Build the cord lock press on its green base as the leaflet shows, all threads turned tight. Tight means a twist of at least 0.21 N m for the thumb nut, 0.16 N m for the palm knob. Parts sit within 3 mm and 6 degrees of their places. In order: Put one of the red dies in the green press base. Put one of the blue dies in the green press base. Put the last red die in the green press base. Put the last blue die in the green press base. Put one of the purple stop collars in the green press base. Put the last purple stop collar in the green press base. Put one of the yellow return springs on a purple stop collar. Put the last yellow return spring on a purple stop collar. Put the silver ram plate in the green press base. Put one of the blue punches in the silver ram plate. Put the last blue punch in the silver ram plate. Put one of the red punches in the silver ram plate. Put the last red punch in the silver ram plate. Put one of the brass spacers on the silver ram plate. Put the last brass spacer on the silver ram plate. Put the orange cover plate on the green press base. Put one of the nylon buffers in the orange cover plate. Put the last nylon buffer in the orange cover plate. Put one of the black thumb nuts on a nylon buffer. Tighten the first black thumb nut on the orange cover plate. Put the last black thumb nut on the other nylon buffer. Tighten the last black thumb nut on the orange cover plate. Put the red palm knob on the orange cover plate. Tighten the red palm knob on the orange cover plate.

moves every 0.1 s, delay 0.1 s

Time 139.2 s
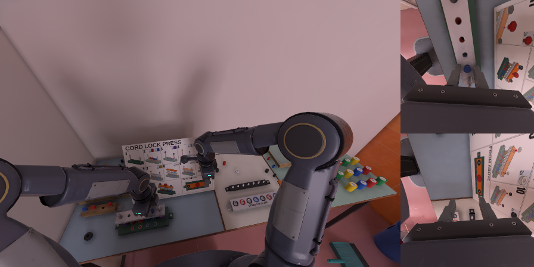C540 R507648345500600500482500598052e553544300 L449660318500600500508500600028e425543273

L458473503
L448480504
L444487504
L441493504
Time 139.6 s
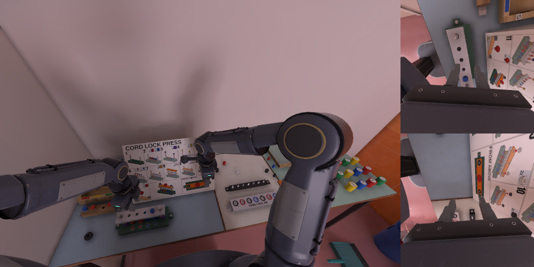C540 R507648346500600500482500598052e553544301 L432651319500600500508500600031e420541262

L440497504
L440501504
L441504504
L442507504
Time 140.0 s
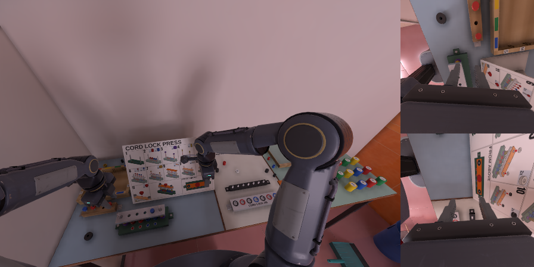C540 R507648346500600500482500598052e553544301 L407650322501600500508500600031e416542260

L443510504
L444514504
L446517503
L454520503
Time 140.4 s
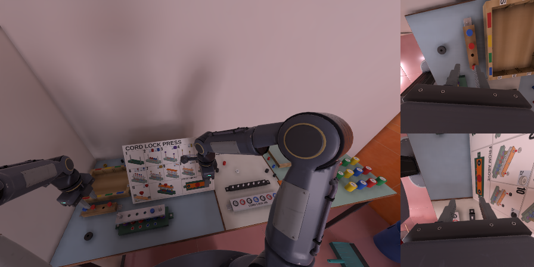C540 R507648345500600500482500598052e553544301 L384655323501600500508500600031e410547266

L463521502
L475519502
L485514501
L493508500
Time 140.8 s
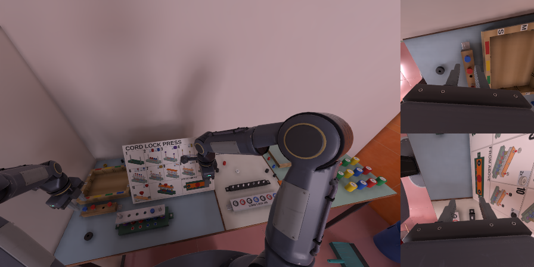C540 R507648345500600500482500598052e553544301 L369664325501600500508500600031e403554273

hold
hold
hold
hold
L502507499
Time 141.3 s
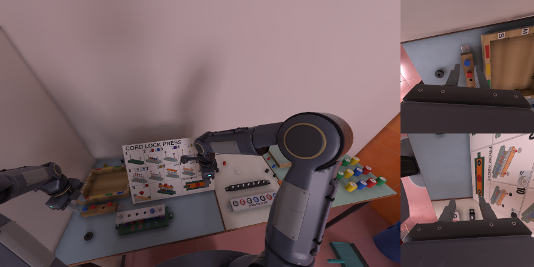C540 R507648345500600500482500598052e553544301 L368665325500600500508500600031e401556275

L502515499
L502520499
L501518500e492509506
L501513499
